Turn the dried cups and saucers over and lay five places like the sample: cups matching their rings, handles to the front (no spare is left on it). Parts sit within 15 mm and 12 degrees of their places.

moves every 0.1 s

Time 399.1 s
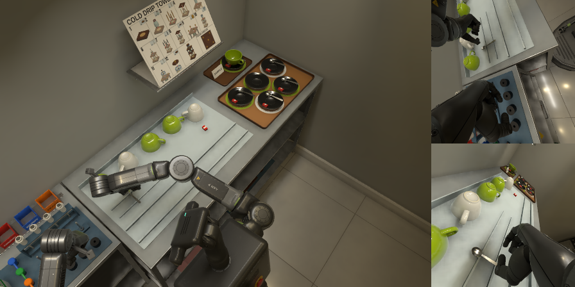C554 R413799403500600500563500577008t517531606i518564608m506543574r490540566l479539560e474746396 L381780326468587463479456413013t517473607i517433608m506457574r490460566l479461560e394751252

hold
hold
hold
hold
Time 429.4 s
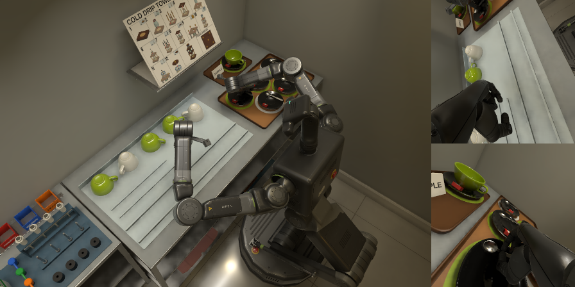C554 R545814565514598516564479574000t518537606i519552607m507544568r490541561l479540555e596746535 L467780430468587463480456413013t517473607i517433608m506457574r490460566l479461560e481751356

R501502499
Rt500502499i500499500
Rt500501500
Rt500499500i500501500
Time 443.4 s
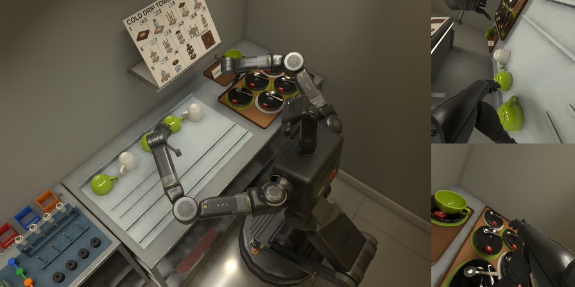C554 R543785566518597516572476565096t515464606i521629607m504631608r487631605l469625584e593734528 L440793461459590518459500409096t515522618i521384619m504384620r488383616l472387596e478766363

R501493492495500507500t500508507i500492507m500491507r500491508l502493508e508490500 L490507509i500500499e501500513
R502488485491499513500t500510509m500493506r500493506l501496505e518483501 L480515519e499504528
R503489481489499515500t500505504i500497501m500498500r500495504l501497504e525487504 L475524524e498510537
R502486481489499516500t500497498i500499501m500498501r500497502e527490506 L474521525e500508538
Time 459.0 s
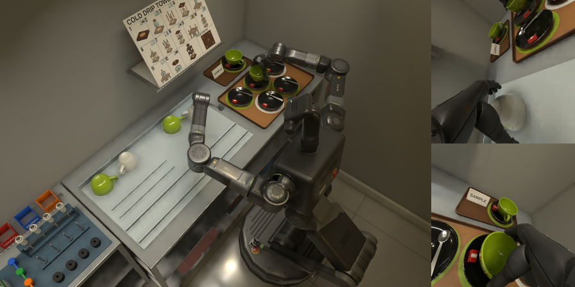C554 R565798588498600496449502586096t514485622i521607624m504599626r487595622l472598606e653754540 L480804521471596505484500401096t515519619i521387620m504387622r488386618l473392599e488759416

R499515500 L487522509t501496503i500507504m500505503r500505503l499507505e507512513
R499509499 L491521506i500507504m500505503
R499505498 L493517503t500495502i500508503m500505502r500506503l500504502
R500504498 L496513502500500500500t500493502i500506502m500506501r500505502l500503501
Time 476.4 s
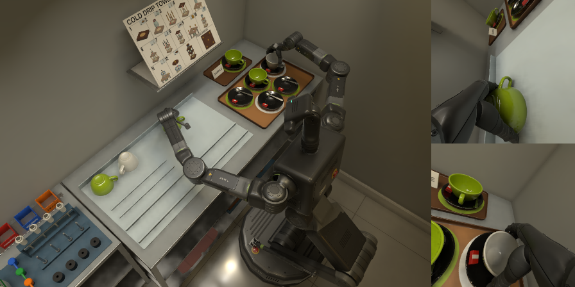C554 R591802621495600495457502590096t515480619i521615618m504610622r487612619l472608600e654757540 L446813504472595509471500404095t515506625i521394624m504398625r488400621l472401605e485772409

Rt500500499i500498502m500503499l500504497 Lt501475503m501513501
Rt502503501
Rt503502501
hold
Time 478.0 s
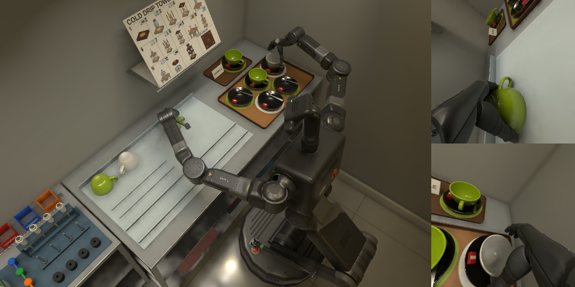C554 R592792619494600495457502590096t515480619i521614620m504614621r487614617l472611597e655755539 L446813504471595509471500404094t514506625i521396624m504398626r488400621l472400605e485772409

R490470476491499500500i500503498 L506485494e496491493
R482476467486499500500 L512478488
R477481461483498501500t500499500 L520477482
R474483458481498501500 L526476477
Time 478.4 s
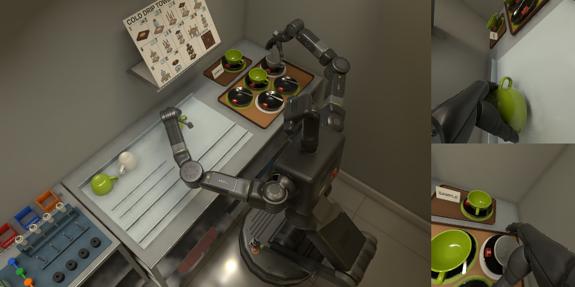C554 R586782606494597477455518587096t514477617i521617618m504617619r487618615l471614595e651751540 L451807500471595509471500404094t515506625i521396624m504398626r488400621l472400605e481769401

R474485459480498501500e478488502 L530476475
R474485459480497501500e478488502 L531475476502501501500
R475485459481497501500 L530476479504503502500
R475486459481498500500 L529477483506505503500t501478503i499516504m500513501
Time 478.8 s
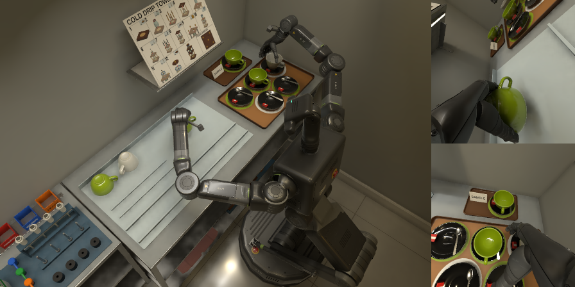C554 R575776588495587450452541577096t515476617i521617618m504617619r487618615l471614595e644746541 L463798491470594512469502405094t515506625i521396624m504398626r488400621l472400605e478766387

R474485459481498501500 L527476487508507505500
R474485459481498501500 L527476491510509506500
R474486459481498501500 L527476493512510507500e498498481
R474486458480498501500e481498502 L527476495513510508500
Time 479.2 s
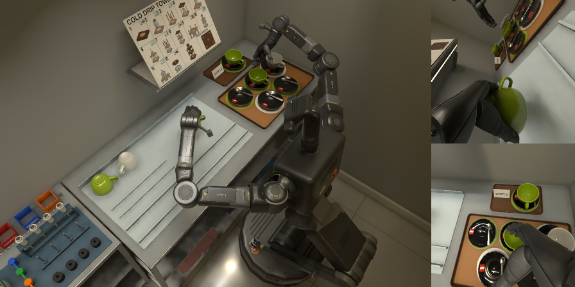C554 R564769570496570428450561561096t515476617i521617618m504617619r487618615l471614595e636745541 L475788488463588529458512410094t516507625i521396625m504400626r488400621l472400605e477766378

R475486459481498501500e482499502 L525477495513510509500
R474485458481498501500e483499501 L525476496513511509500
R474488457481498500500 L525479495513511508500t499477503i499515503m501511500
R474486458481498501500 L525477496513511508500
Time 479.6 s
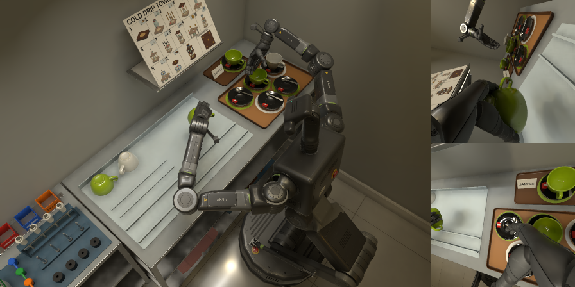C554 R554763552499547412448575541096t515476617i521617618m504617619r487618615l471614595e630745542 L485778488458576550442521421094t516507625i521397625m504400626r488400621l472400605e477766371

R474486458481498501500 L526477496513511508500
R475487458480498501500 L526477496514511509500
R475487457481498501500e486507501 L525477496514511509500
R474487457481498501500e486506500 L525478496513511508500
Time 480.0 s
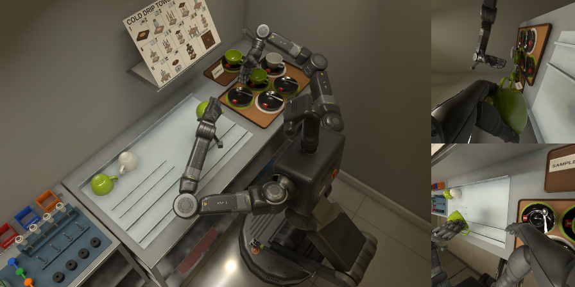C554 R543757534501521402446583517096t515476617i521617618m504617619r487618615l471614595e624748542 L496768487459558570428526436093t516507625i521397625m504400626r488400621l472400605e478768368

R474487457481498501500e485507500 L524478496513511508500t498477503
R474487457481498501500e484509500 L525478496513511509500
R475488457481498501500e484511500 L525478496513511509500
R475487457481499501500e484512500 L524478497513511508500
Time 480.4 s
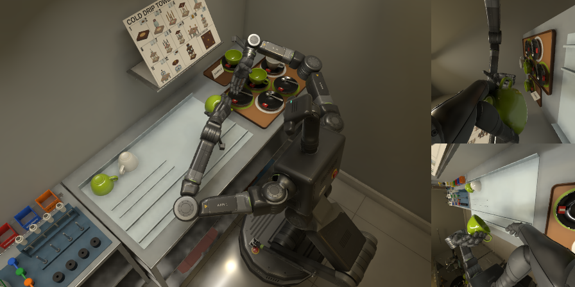C554 R532751516505493400446584491096t515476617i521617618m504617618r487618615l471614595e618751542 L506759487465538586415526454093t515507624i521397625m504400626r488400621l472400605e478769366

R476487458482499501500e484511499 L524479497513511508500
R481490466485499501500 L525478497514511509500
R487493478490499501500 L525477498514511509500
R495496490 L525478498513511508500
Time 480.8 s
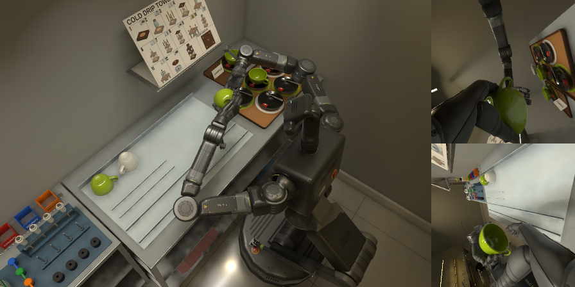C554 R524746502507472404446579473096t515476617i521617618m504617618r487618615l471614595e612755541 L516749487476517596406522473093t515507624i521398625m504400626r488400621l472400605e478770367

R499498496499500500500 L523479499512510508500
L518483499510508507500
L513488499507506505500
L507493498504503502500
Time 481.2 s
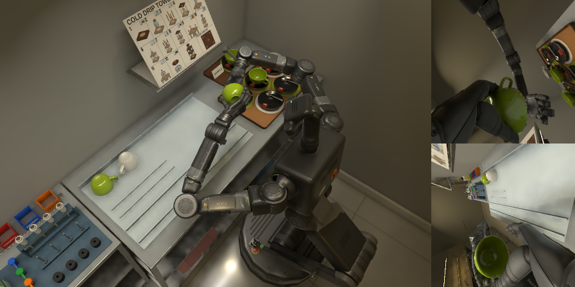C554 R524746501507471405446579472096t515476617i521617618m504617618r487618615l471614595e612756541 L524742487487501599402515487093t515507624i521398625m504400626r488400621l472400605e478774372

hold
hold
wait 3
R501500500 L501499500
L502499501
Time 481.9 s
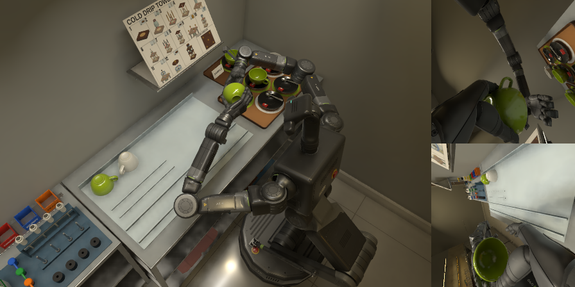C554 R524746501507471405446579472096t515476617i521617618m504617618r487618615l471614595e612756541 L525741487488500599402515488093t515507624i521398625m504400626r488400621l472400605e478775372

hold
hold
R501499499
hold
B500502496
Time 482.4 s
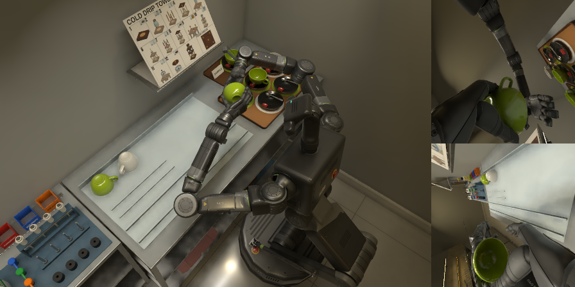C554 R524746501507471405446579472096t515476617i521617618m504617618r487618615l471614595e612756541 L525741487488500599402515488093t515507624i521398625m504400626r488400621l472400605e478774373

B498508485
B496517470
B495526455
B494533443
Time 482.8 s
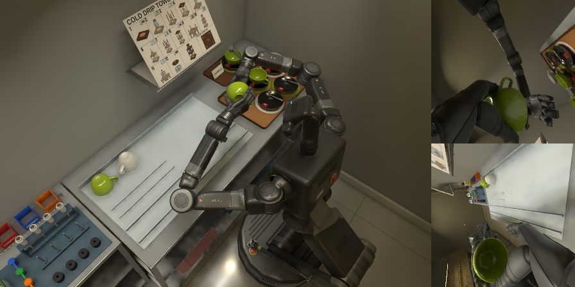C554 R529746503499470404443579476096t515476617i521617618m504617618r487618615l471614595e620756535 L529741488496500600401515496093t515507624i521398625m504400626r488400621l472400605e472774377

B494537436
B494539430
B494539429
B494538432
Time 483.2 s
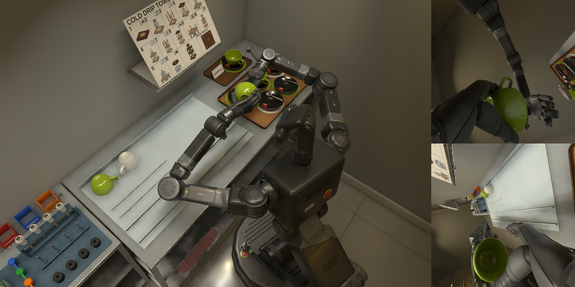C554 R541746502480471407440579488096t515476617i521617618m504617618r487618615l471614595e636756516 L538741488516500599402515516093t515507624i521398625m504400626r488400621l472400605e460775392

B494534441
B495527452
R501499499 B496519465
B498511479
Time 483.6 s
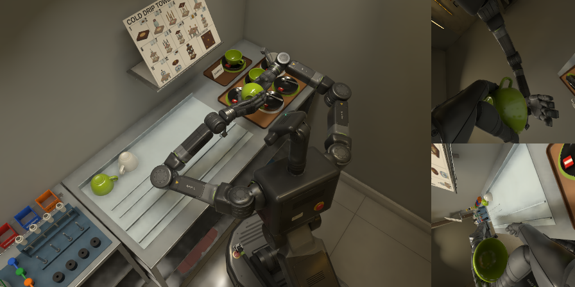C554 R549746500466471411439579498096t515476617i521617618m504617618r487618615l471614595e646756499 L544741486531500595406515531093t515507624i521398625m504400626r488400621l472400605e453775404

hold
hold
hold
hold
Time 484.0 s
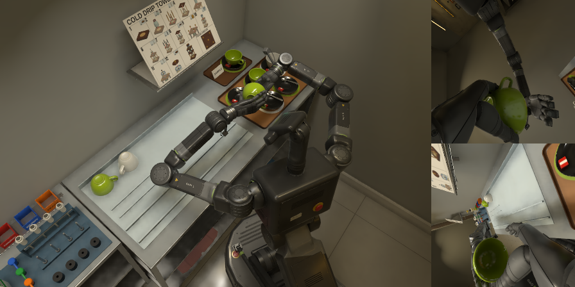C554 R550746501465471411439579498096t515476617i521617618m504617618r487618615l471614595e647756498 L545742487532500595406515532093t515507624i521398625m504400626r488400621l472400605e453775405

hold
hold
hold
hold
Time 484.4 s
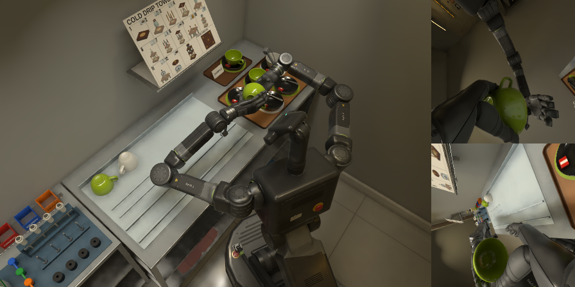C554 R550746500465471411439579498096t515476617i521617618m504617618r487618615l471614595e647756498 L545741487532500595406515532093t515507624i521398625m504400626r488400621l472400605e453774405

R498495490501501501500
R495492482502502502500 Lt500478503i499515503
R494491480502502502500
R495492483501502502500
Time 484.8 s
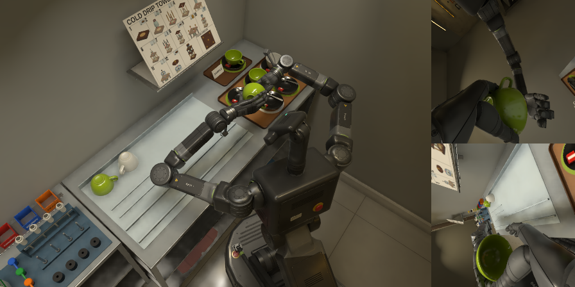C554 R548743494463472411437578501096t515476617i521617618m504617618r487618615l471614595e649755498 L545741487532500595406515532093t515507624i521398625m504400626r488400621l472400605e453774405

R495494486
R495495487t500502501i500497502m500498502r500498502l501497502
R496496488t500506502i500495503m500496503r500496503l501495504
R496496489i500494503m500495503r500495503
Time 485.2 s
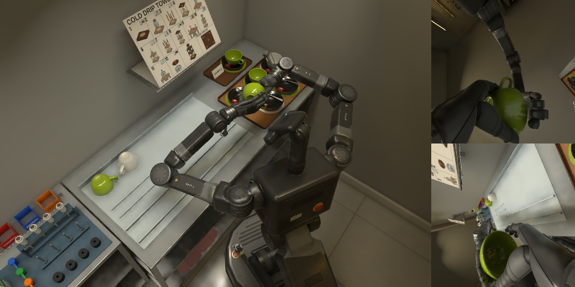C554 R546742489463471412436577502096t515480619i521613620m504615621r487615617l472611597e650755497 L545741487532500595406515532093t515507624i521398625m504400626r488400621l472400605e453775405

R498497492t500504502i500496503m500495503r500495503l500496503
hold
Ri500499500
Rt500503502m500496502r500496502l500498502
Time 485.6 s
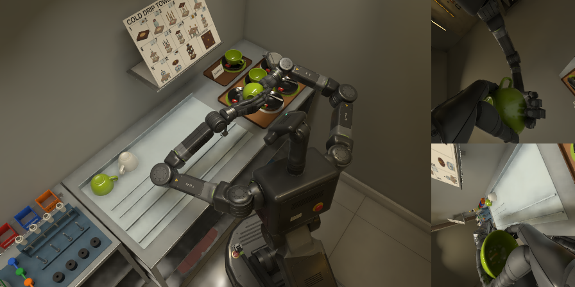C554 R546742488463471412436577502096t515483620i521611621m504611623r487611619l472608600e650755497 L545741487532500595406515532093t515507624i521398625m504400626r488400621l472400605e452774405

R500498499t500505503i500499500m500495503r500495502l500495503
Rm500495502r500495502
Rt500505502i500501500m500495501r500496501l500496503
Rt501502501m500495500r500495501l500495502
